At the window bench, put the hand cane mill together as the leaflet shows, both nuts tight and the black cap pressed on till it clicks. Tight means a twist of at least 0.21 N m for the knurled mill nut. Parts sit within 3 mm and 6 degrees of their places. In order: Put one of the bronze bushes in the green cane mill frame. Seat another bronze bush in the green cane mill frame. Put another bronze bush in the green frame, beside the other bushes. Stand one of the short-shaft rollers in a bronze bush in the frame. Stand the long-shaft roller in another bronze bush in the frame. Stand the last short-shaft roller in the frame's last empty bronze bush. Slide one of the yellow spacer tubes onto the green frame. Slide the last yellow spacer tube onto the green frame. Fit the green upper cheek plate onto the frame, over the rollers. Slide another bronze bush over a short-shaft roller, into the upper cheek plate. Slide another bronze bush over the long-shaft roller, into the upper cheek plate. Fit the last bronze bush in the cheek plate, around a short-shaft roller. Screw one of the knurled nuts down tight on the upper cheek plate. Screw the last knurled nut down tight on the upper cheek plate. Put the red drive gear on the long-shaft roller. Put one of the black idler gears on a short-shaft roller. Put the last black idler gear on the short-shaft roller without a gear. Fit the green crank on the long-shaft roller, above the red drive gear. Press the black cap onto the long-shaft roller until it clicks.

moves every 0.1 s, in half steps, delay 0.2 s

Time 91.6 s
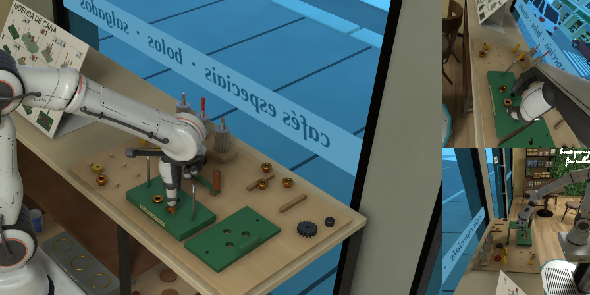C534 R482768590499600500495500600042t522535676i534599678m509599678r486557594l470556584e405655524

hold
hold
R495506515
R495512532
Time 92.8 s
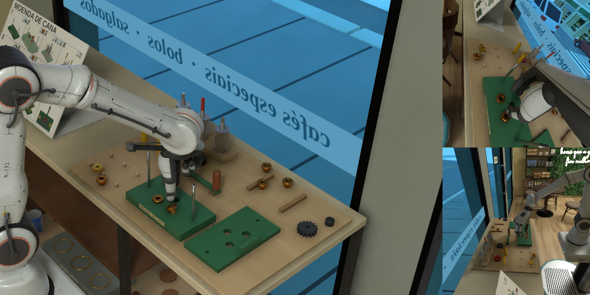C534 R481774602499600498495502600043t522534677i534599678m509599678r486557594l470556584e410656527

R504498487
R504498487t499497500
R503498488t499496501
R503498490t499495501
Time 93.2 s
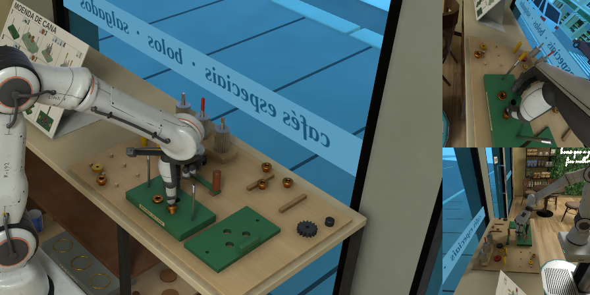C534 R481775600499600499495501600040t522537676i534599678m509599678r486557594l470556584e411656527

R503498490t499494501
R503500490t498492501
R503500490t498491501
hold
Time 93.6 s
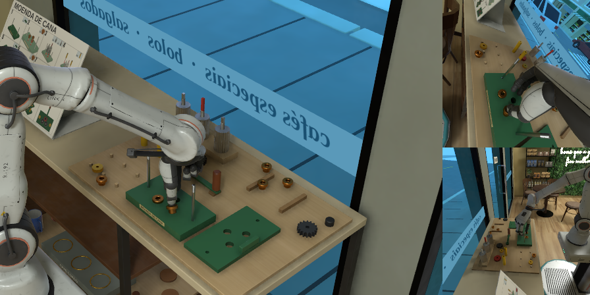C534 R482774599499600499495501600039t523539676i534599678m509599678r486557594l470556584e410655527

R502502492t497489502
R503500490t496489502
R502494492t496488502
R502486492t496488502
